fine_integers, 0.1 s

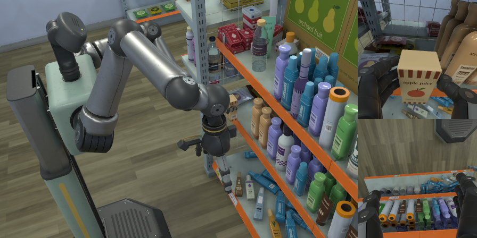R 370 -531 492, 0 0 -100, 0 100 0, 126, tips 0 -75 145, 23 74 147, 0 74 147, -23 74 147. L 715 104 125, 94 -3 -34, -3 -100 1, 50, tips 0 35 145, 23 -33 146, 0 -33 146, -23 -33 146. Camera 132 -1132 1240, 18 73 -66, 94 -33 -10
37041,-53084,49217,1,-31393,-22,12610,0,-7530,14509,2303,7362,14675,0,7362,14674,-2303,7362,14674,71464,10432,12537,25510,-297,17828,5047,0,3470,14453,2303,-3345,14639,0,-3347,14639,-2303,-3347,14640

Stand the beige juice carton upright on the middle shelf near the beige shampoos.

37011,-53032,49254,3,-31406,-8,12610,0,-7528,14510,2303,7360,14675,0,7360,14675,-2303,7360,14675,75773,10358,11681,25510,-339,17769,3557,0,1401,13944,2303,-2104,14424,0,-2062,14410,-2303,-2154,14437
